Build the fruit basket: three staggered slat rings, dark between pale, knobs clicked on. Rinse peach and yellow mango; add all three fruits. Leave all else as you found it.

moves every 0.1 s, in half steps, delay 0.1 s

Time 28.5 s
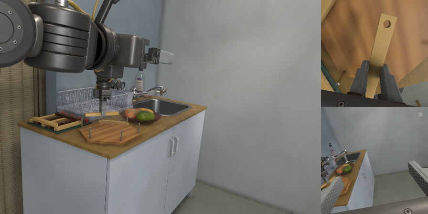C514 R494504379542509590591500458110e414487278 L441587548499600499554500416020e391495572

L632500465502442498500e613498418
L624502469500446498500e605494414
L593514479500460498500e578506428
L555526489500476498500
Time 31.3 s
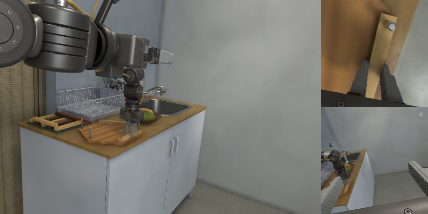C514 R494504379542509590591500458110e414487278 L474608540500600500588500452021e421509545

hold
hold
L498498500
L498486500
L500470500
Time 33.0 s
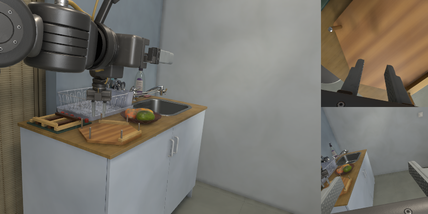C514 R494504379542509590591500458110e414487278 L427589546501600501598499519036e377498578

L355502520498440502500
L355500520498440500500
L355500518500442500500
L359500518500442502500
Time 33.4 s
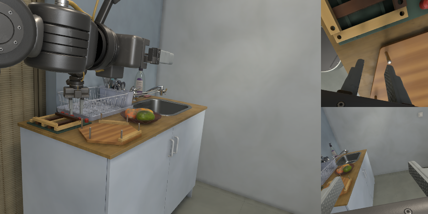C514 R494504379542509590591500458110e414487278 L398589550501600500582499557036e350495582

L361502518498442502500
L369508519498446500500
L395522514500458500500e399474482
L429534510500472500500
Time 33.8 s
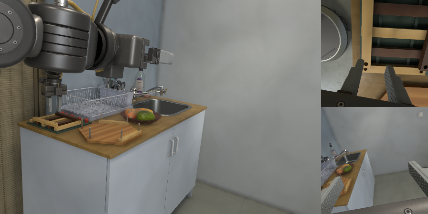C514 R494504379542509590591500458110e414487278 L374590553500600500558500581036e330489581

L468536504500486500500
L490530501
L502516500
L500506500
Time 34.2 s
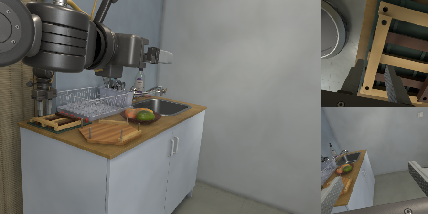C514 R494504379542509590591500458110e414487278 L365597555500600500547500588036e324489579

hold
hold
hold
L502508500
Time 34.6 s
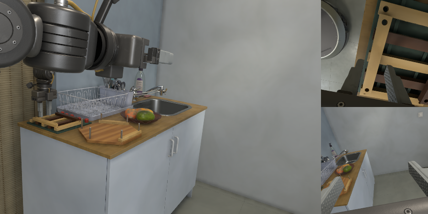C514 R494504379542509590591500458110e414487278 L365597555500600500547500588036e324489579

L502518500
L500530500
L498538500
L500534500
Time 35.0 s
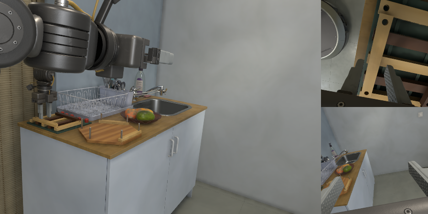C514 R494504379542509590591500458110e414487278 L365602555500600500547500588036e328490580

L500524500
L500512500
hold
hold
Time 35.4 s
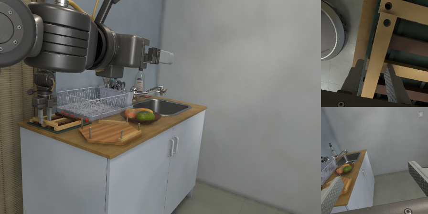C514 R494504379542509590591500458110e414487278 L365606555500600500547500588036e330491581

hold
L500500500500500500464
hold
hold
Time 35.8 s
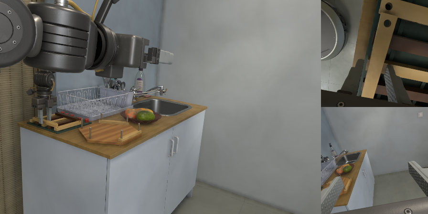C514 R494504379542509590591500458110e414487278 L365606555500600500547500588029e330491581

hold
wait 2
L500494500
L500482500
L500462500
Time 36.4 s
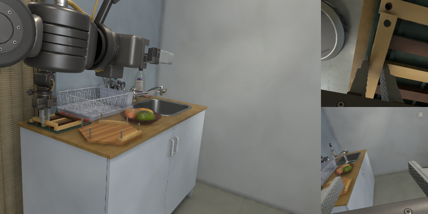C514 R494504379542509590591500458110e414487278 L365605555500600500547500588020e329491580

L504438498500502500500
L514428495500504500500
L533432490500508502500
L557448483500516502500
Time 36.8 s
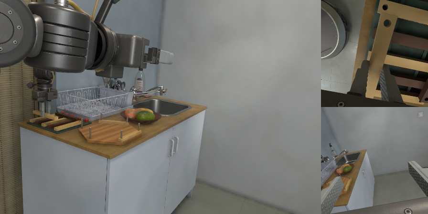C514 R494504379542509590591500458110e414487278 L366595554501600500549500587020e324488579

L588466475500524502500
L608484470500528500500
L622494465500532500500
L630498461500534500500e648532502
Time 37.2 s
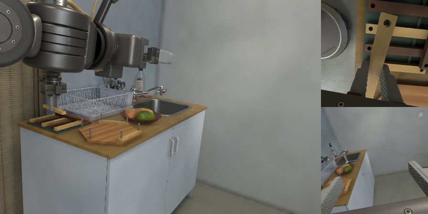C514 R494504379542509590591500458110e414487278 L381587550500600500560500580020e337491582

L630500459500534500500e649524490
L628500461500534500500e639516482
L620504463500534500500
L596510471500526500500
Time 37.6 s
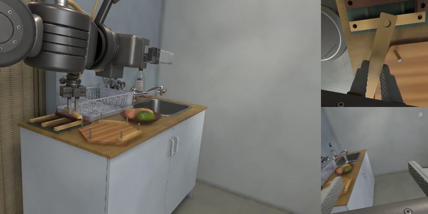C514 R494504379542509590591500458110e414487278 L410588542499600500579501561020e372497579

L561522481500516498500
L527526491500508498500
L506522498
L500514500
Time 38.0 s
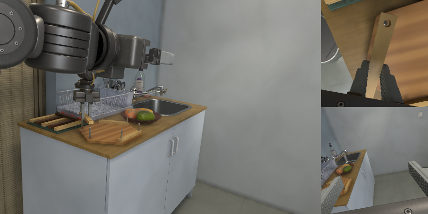C514 R494504379542509590591500458110e414487278 L421591538499600500585501552020e380500576

hold
hold
L500498500
hold
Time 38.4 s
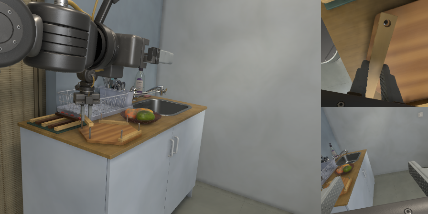C514 R494504379542509590591500458110e414487278 L421593538500600500585500552020e381501576

hold
hold
L500504500
L500508500
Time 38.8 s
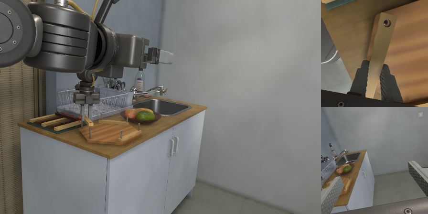C514 R494504379542509590591500458110e414487278 L421593538500600500585500552020e381501576

L500516500
L498522500
L498530500
L500534500
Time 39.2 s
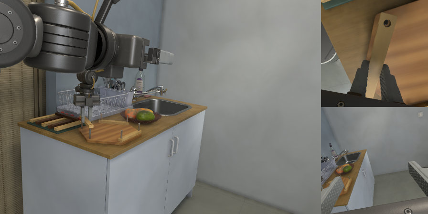C514 R494504379542509590591500458110e414487278 L421596538500600500585500552020e381503576

L500536500
L500538500
L500538500
L500534500
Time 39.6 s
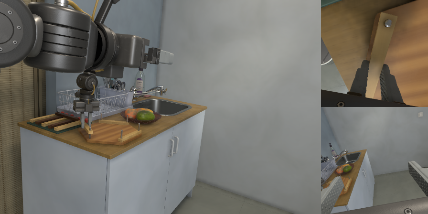C514 R494504379542509590591500458110e414487278 L421604538500600500585501552020e382507575

L500524500
L498516500
hold
hold
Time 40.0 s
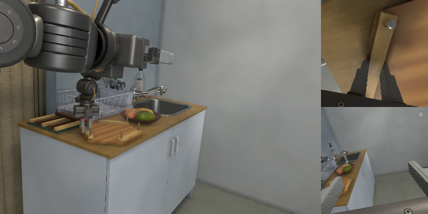C514 R494504379542509590591500458110e414487278 L421609538500600500585500552020e382509574

L500500500
hold
hold
L500500500500500500516
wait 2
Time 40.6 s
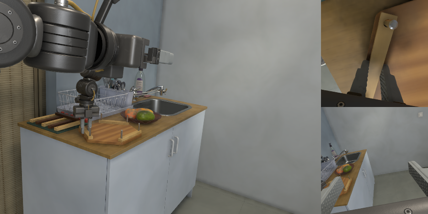C514 R494504379542509590591500458110e414487278 L421609538500600500585500552020e383509574

hold
L500494500
L500482500
L498460502
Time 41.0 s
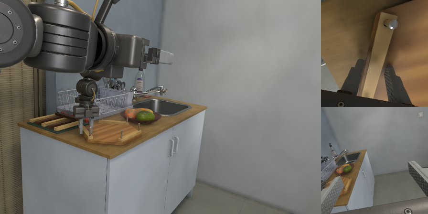C514 R494504379542509590591500458110e414487278 L421608538500600500585500552036e382508574

L498438502e491464510
L491426512500496500500
L478430527500490500500
L459448548500484502500
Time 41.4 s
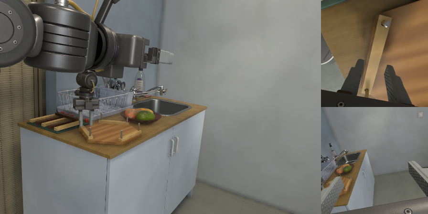C514 R494504379542509590591500458110e414487278 L420596540500600500584500554036e377501577

L442466569500478500500
L427482588500474500500
L416494598500470500500
L412500603500466502500
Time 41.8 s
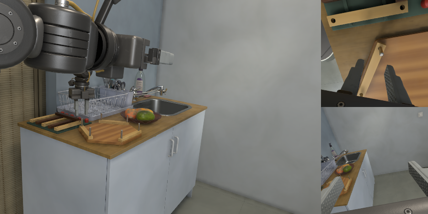C514 R494504379542509590591500458110e414487278 L410590551500600500577500564036e363497581

L410500605500466500500
L414500603500466500500
L416504600502468500500
L431514582502474500500e438488493
